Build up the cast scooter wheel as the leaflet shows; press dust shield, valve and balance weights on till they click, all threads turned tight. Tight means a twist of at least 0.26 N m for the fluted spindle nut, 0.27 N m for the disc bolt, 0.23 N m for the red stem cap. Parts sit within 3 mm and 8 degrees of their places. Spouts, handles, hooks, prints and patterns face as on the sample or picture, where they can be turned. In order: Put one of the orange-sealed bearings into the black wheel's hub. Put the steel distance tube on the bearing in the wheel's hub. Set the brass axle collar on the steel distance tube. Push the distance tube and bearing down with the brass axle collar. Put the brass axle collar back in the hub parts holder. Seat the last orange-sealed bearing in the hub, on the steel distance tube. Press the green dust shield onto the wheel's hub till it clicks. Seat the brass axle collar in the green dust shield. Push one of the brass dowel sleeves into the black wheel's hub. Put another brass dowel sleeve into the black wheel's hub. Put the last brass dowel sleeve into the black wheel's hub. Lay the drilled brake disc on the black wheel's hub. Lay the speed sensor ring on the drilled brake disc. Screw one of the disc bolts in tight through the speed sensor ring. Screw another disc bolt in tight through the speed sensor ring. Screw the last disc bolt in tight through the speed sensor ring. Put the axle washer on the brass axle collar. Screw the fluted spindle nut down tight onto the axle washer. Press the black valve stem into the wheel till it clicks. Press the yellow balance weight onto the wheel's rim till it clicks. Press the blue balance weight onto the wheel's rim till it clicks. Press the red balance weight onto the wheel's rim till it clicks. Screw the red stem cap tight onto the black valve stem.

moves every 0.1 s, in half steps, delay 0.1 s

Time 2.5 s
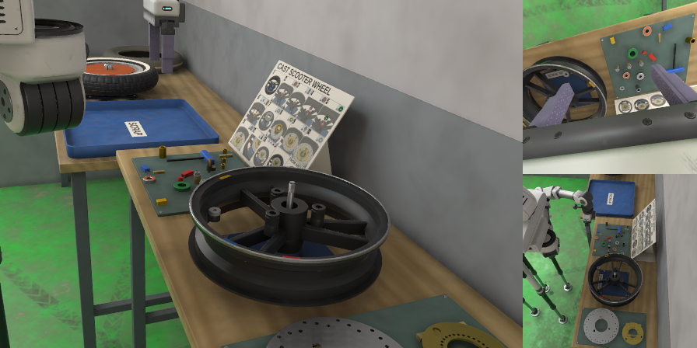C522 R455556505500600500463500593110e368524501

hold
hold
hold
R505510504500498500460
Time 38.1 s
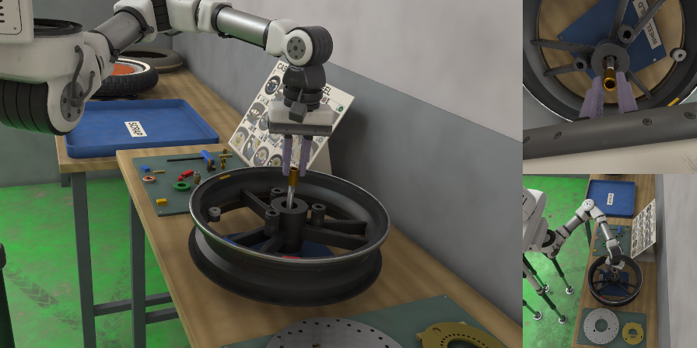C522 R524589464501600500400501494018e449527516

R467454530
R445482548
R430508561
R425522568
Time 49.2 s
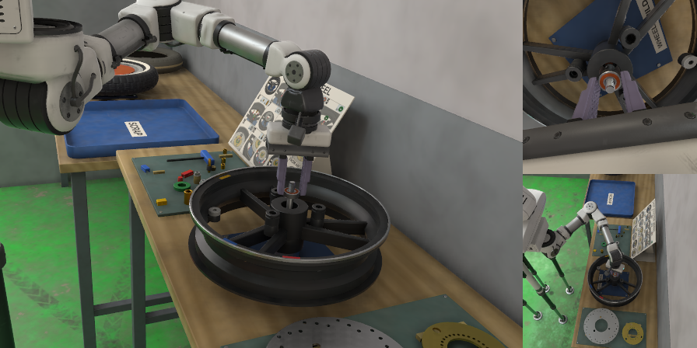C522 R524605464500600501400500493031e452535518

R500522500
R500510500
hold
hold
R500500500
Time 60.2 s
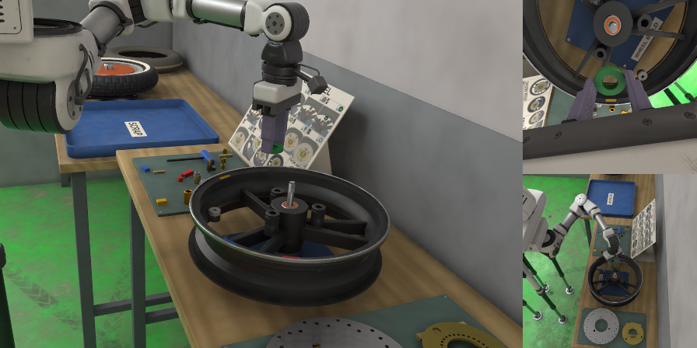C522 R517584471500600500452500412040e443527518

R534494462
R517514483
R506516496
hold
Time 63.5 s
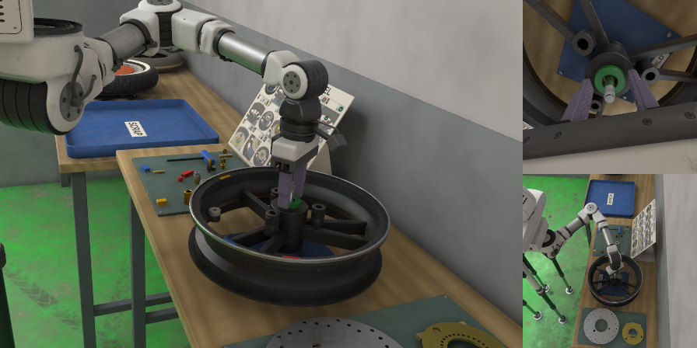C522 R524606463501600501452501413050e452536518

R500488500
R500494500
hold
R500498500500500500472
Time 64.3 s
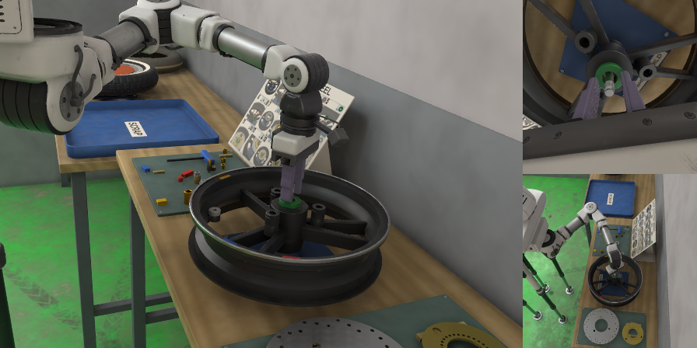C522 R524604463501600500452501412022e452536518

hold
R500502500
R500510500
R500518500
R500522500
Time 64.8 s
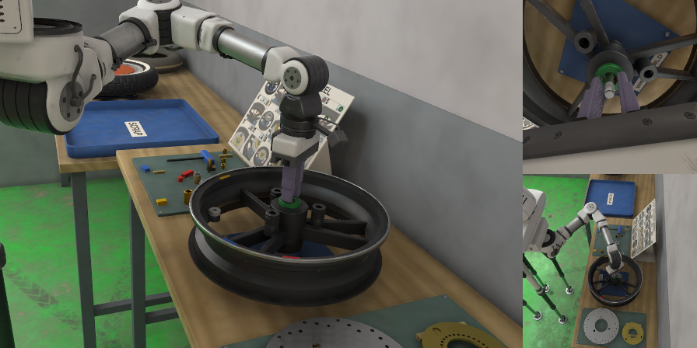C522 R524606463501600501452501412022e452536518

R500526500
R500536500
R500544500
R500542500
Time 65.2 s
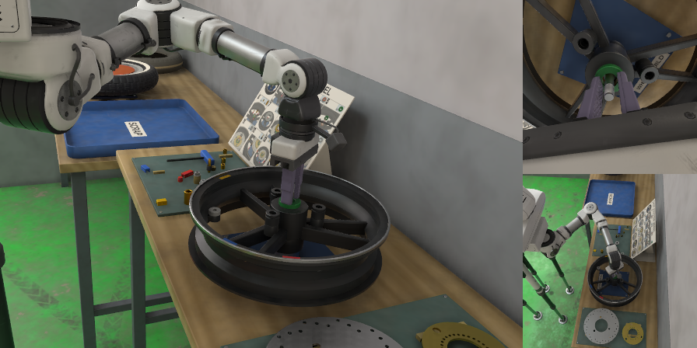C522 R524607463502600501452502412022e452537518

hold
hold
R500528500
R500514500
R500484500
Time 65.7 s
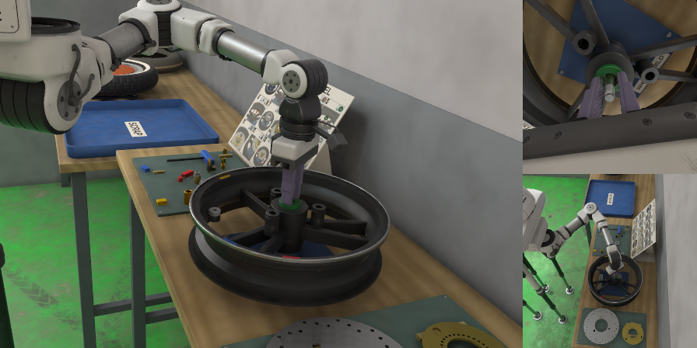C522 R524607463501600501452501412022e452537518

R500454500
R500432500
R495432502
R480446518
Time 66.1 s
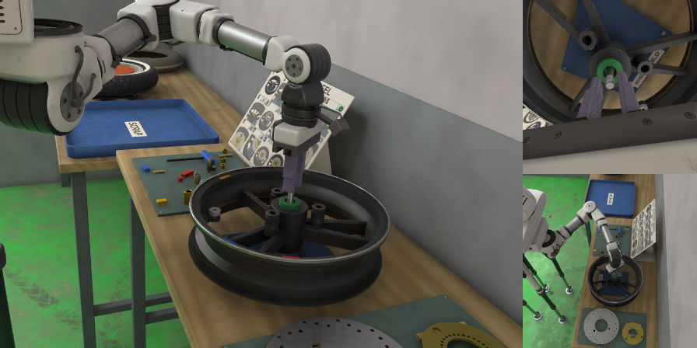C522 R524596463501600500452501412022e450531517

R461464536500500500510
R441490553
R431512564e407516525
R426524566499500502500e402526523
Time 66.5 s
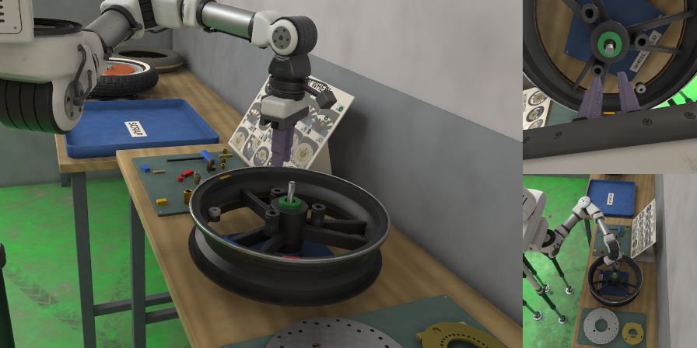C522 R514591472501600501452501412022e434530521

R426524566
R425524568
R425524568
R426524566
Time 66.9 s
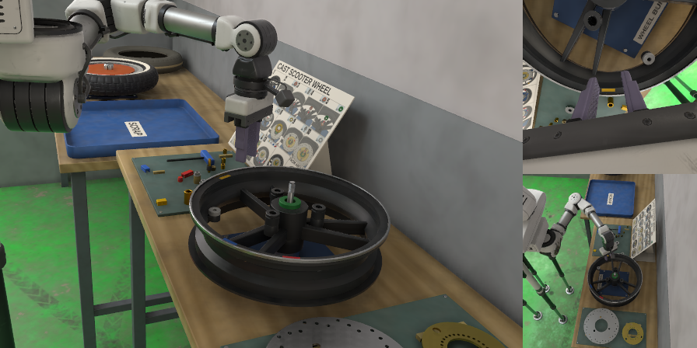C522 R497596487501600500452500412032e411536523

R426524566
R426526566
R428532565
R437548558
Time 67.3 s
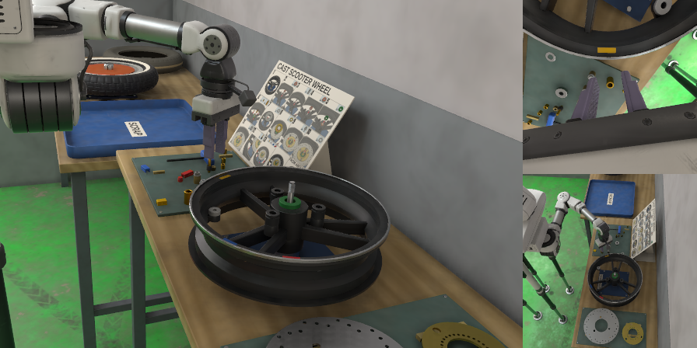C522 R481602502500600500452500412032e389541519

R447566548
R466576532
R480574518
R493558508
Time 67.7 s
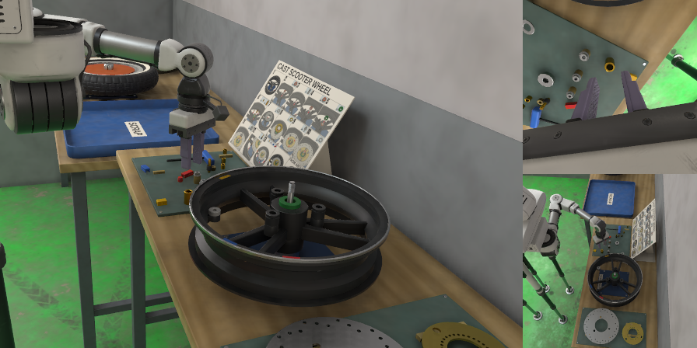C522 R471616511500600500452500413032e380549516

R499536502
R500516500
hold
hold
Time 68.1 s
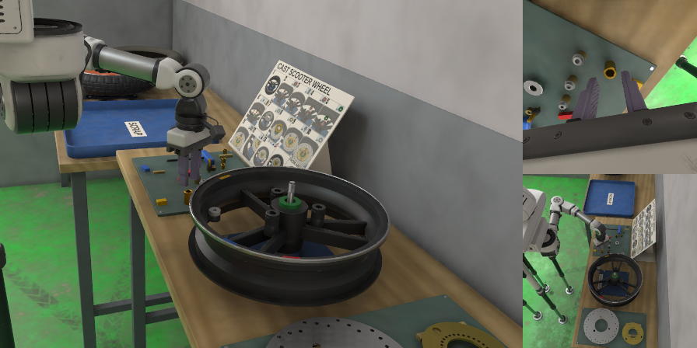C522 R470623511500600500452500413032e380551516

R500510500
R500522500
R500532500
R500534500
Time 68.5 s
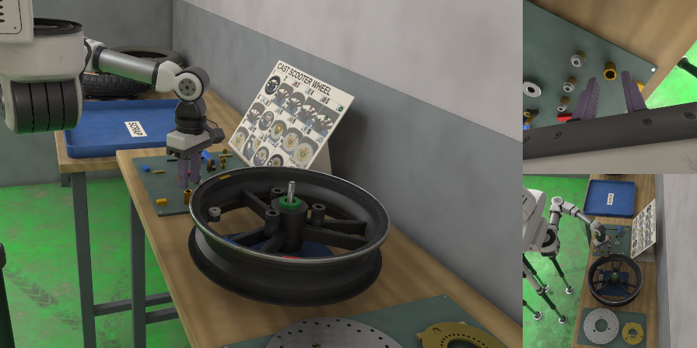C522 R470626511500600501452500412032e381553516

R500526500
R500518500
Re500512500
hold
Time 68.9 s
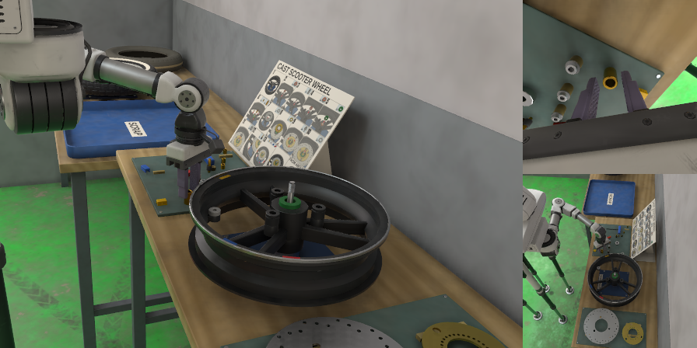C522 R470632511500600501452500412032e381556516

hold
R500500500500500500468
hold
hold
hold
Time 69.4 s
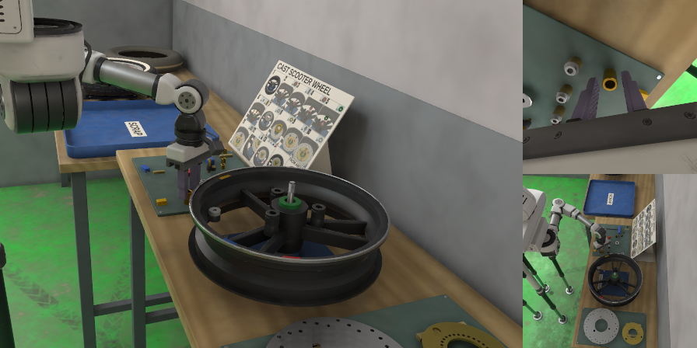C522 R470632511500600501452500412025e381556516

hold
hold
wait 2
R499488502
R500472500
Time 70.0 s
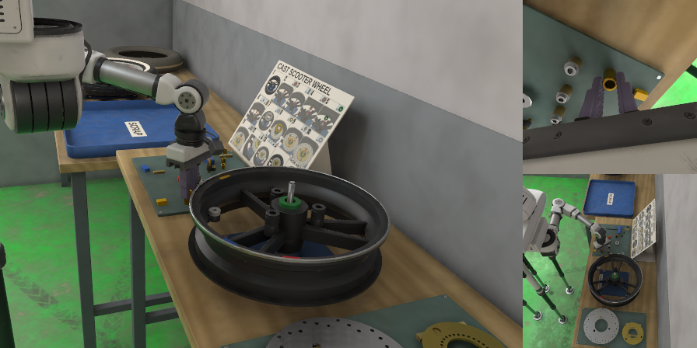C522 R470631511500600500452500412018e381556516

R501448498
R503428497
R510414491
R517408483
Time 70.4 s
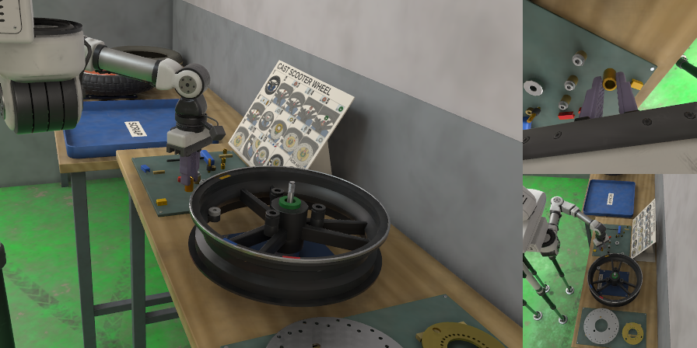C522 R470618511500600501452501412018e381548516

R530410473
R539416466
R549426456
R558436449
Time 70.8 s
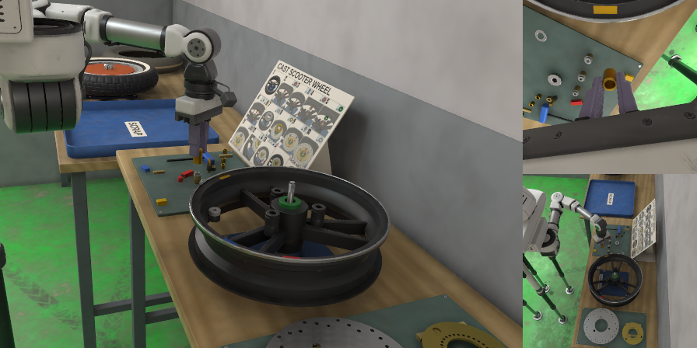C522 R478599504500600501452501412018e390538518

R564450443
R568462438
R572472435
R574478434
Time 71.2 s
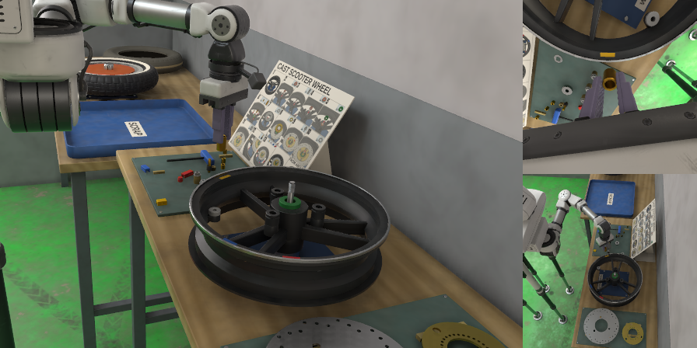C522 R492589491500600500452500412018e409530521

R575480432
R575482432
R574482434
R572482435e599492482
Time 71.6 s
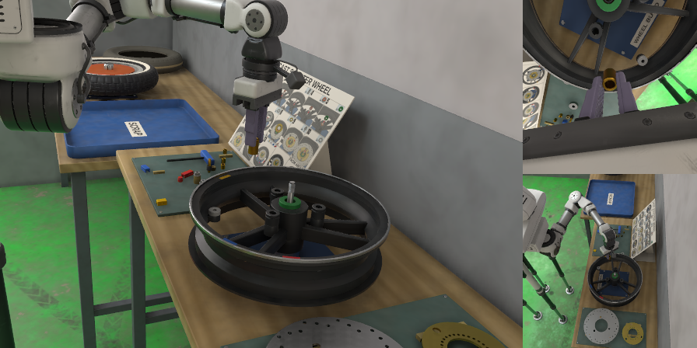C522 R507585478500600500452500412018e426526520

R566486439e597520486
R559492447e584528487
R538506467
R515518484
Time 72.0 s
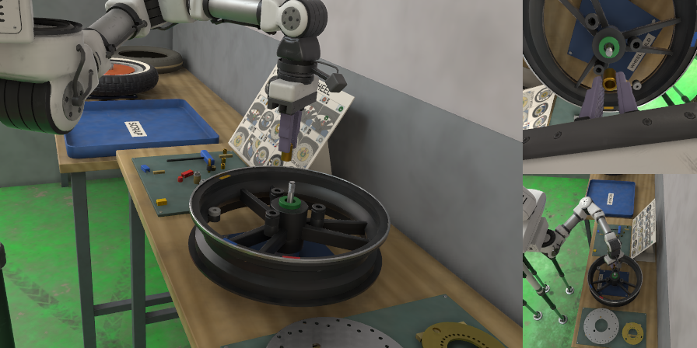C522 R523582464500600500452500412018e449528516

R503514497
hold
hold
hold
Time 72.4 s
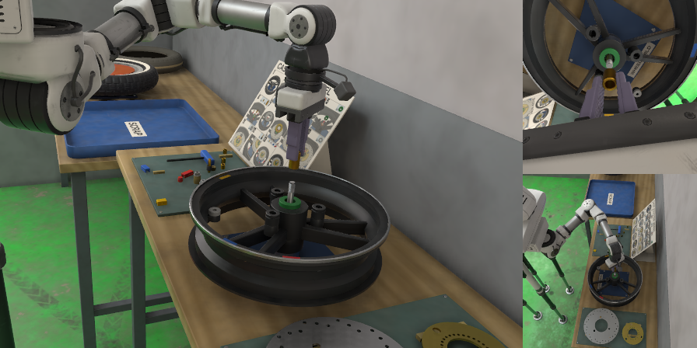C522 R524584463500600500452500412018e450529517

R500512500
R500526500
R500532500
R500532500
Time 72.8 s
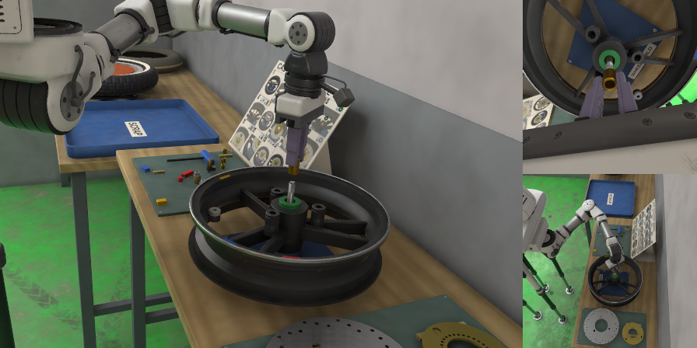C522 R524589463500600500452500412018e450531517

R500528500
R500528500
R500538500
R500550500
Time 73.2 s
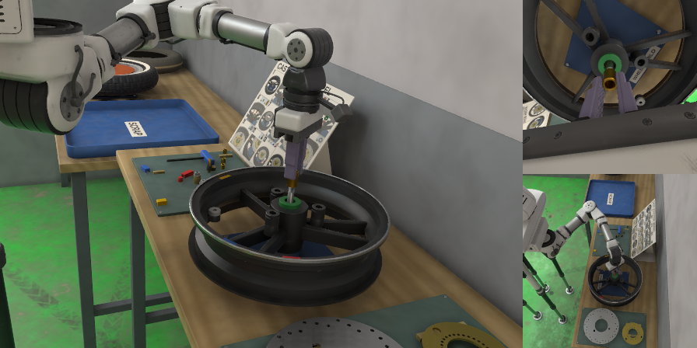C522 R524596463500600500452500412018e451534518

R500548500
R500538500
R500530500
R500522500
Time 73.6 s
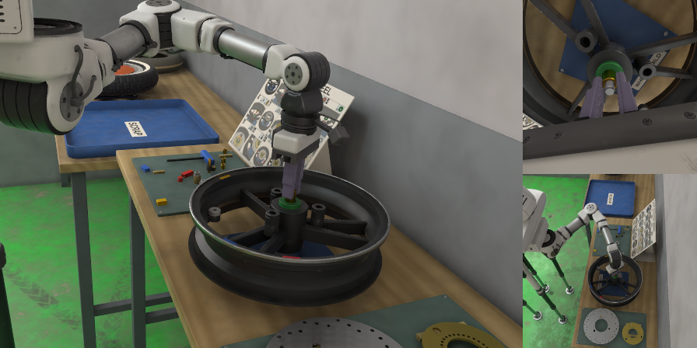C522 R524605463500600500452500412018e452538518

hold
R499516502
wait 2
R500512500
R500508500
R500504500
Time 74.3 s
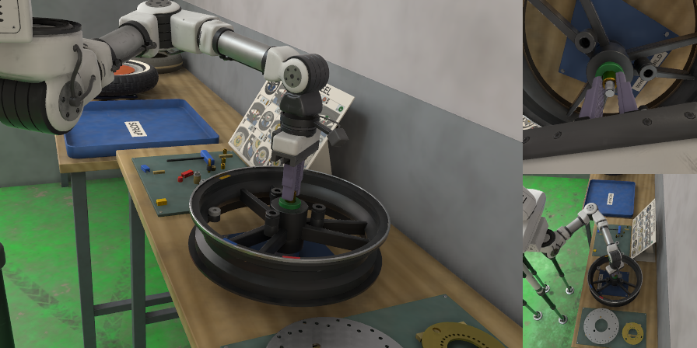C522 R524605463501600500452501412018e452538518

R500500500500500500510
hold
hold
hold
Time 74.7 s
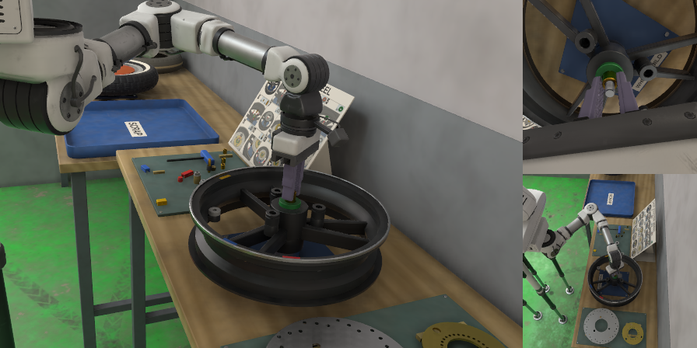C522 R524605463501600500452501412028e452538518

R500498500
R500488500
R500480500
R499480502
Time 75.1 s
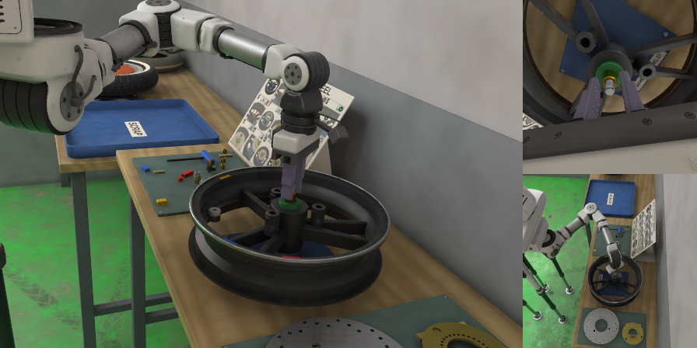C522 R524602463501600500452501412028e452537518

R499484502
R500490500
hold
hold
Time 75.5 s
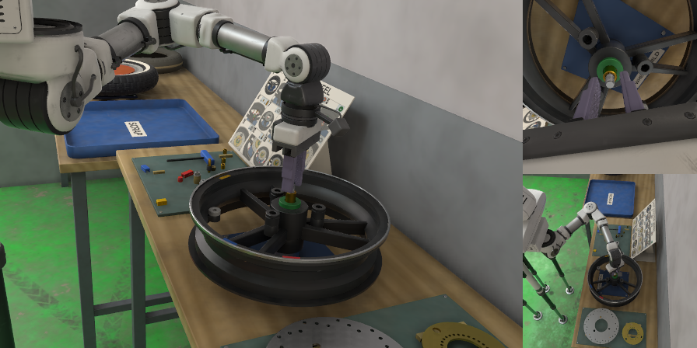C522 R524600463501600500452500412028e451536518

R500500500500500500486
hold
hold
hold
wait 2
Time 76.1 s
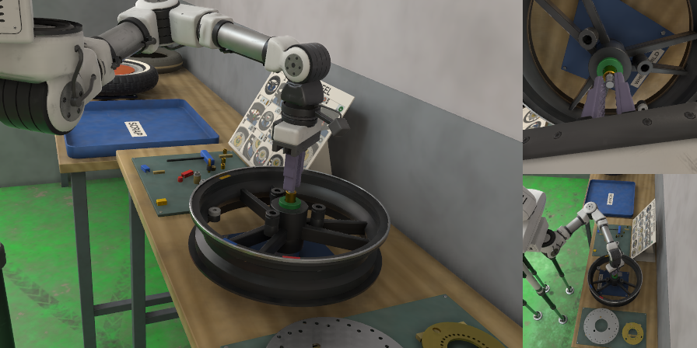C522 R524600464501600500452500412014e451536518

R500502500
R500508500
R500516500
R500522500
R500522500
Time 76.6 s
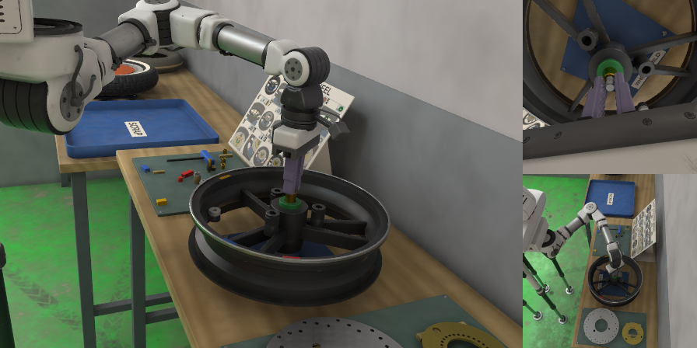C522 R524602464501600500452501412014e451537518

R500530500
R500536500
R500536500
hold
hold
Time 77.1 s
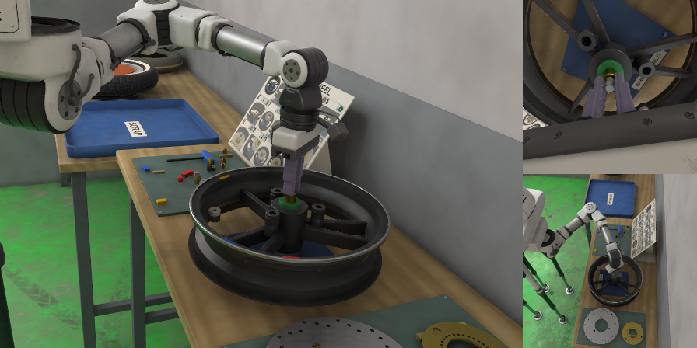C522 R524602463502600501452501412014e452537518

R500524500
R500508500
R500484500
R499454502
R495432509500498500500
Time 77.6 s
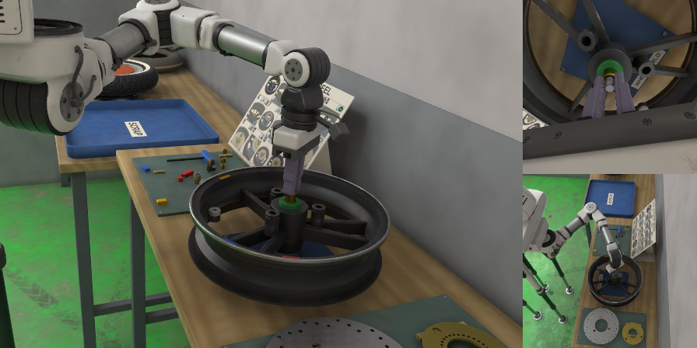C522 R524600463500600500452500413014e451535518

R491436522500496500509
R482472553500490500500
R473508582500486500500
R466526594499484502500
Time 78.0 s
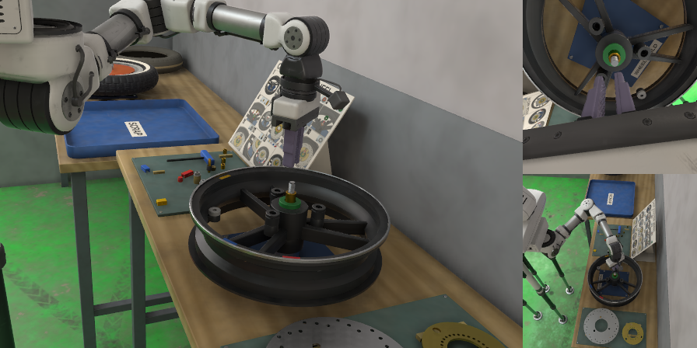C522 R521590472501600500457501410014e441532520

R466528594500482500500e428524520
R466526594500482500500e432522515
R466526594502482501500e436520512
R466526594502482501500
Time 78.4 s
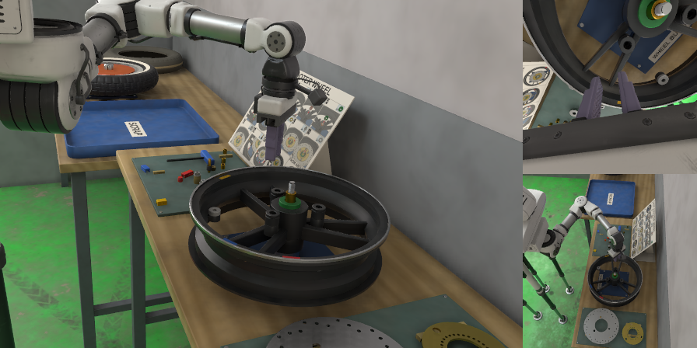C522 R513596493500600500469500405023e426537524

R468528595500482500500
R468528595500484500500
R466526594500484500500
R466526594502482501500
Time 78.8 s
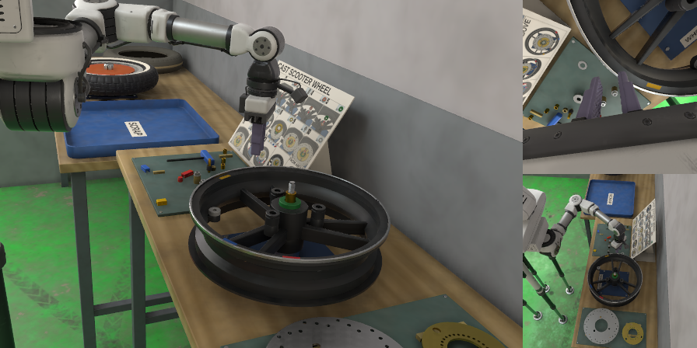C522 R506602514500600500481500402023e414541524

R468526595502482501500
R468526595500484500500
R466528594500484500500
R466526594502482501500
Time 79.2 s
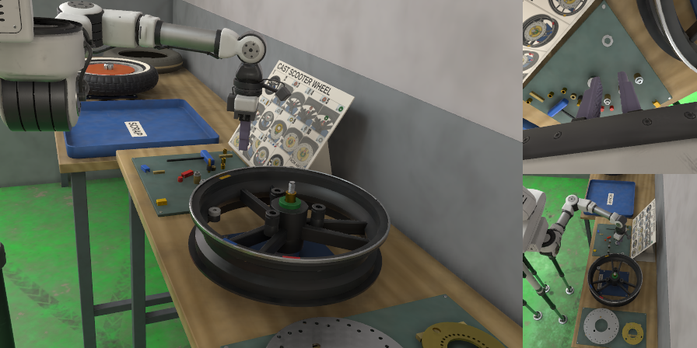C522 R498608534500600500494500400023e407544524

R468526595502482501500
R468526595500482500500
R468530590500484500500
R473538577503486499500
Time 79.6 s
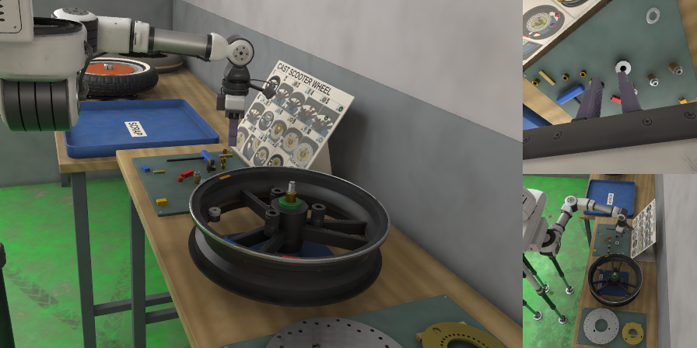C522 R490614555499600499508500400023e406548524

R482546559503490499500
R490544532502494501500
R498532512
R499516502
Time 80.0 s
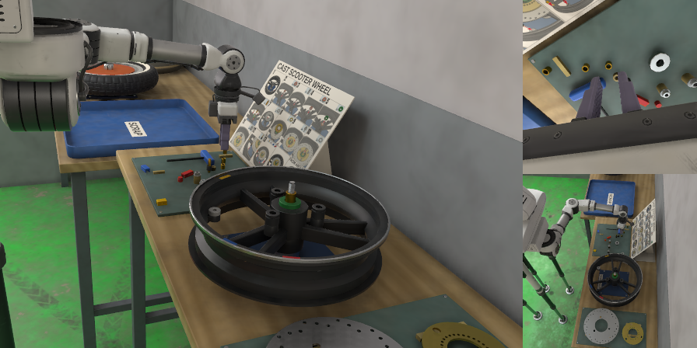C522 R486623566499600500515500401023e407553525

hold
R500500500
hold
R500502500
R500512500
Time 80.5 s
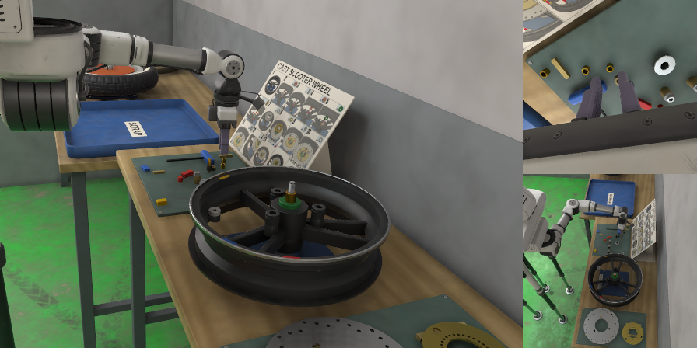C522 R486624566499600501515501401023e407553525

R500524500
R500538500
R500546500
R500538500
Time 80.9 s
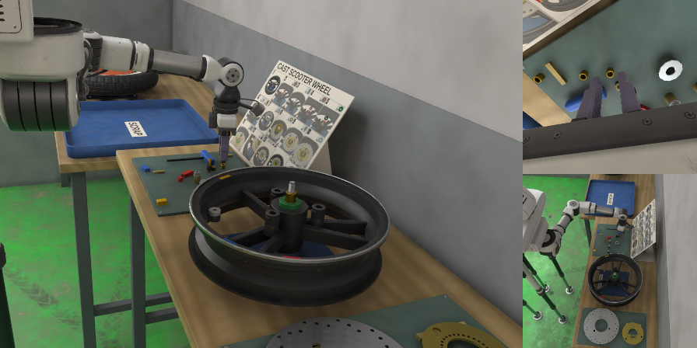C522 R486632566499600501515501401023e407557525

R500522500
R500510500
hold
hold
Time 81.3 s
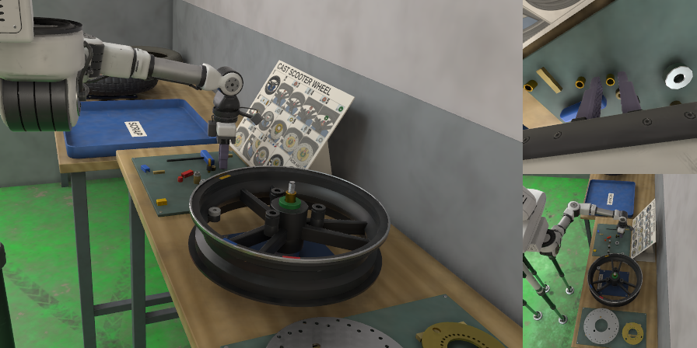C522 R486635566499600501515501401023e407559525

R501500498498500499476
hold
R500500500500500500500
hold
hold
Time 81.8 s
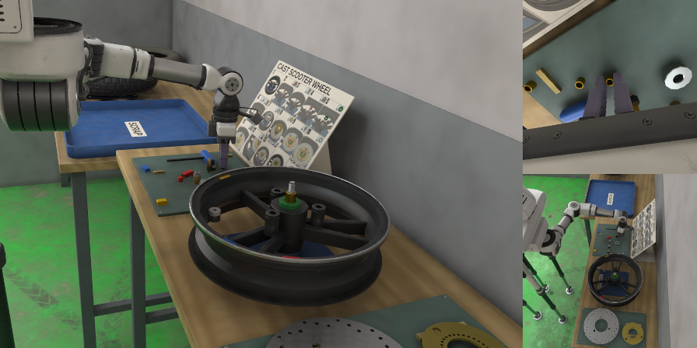C522 R486635566499600500514500401011e407559525

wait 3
R500486500
R500468500
R500446500
R501428498
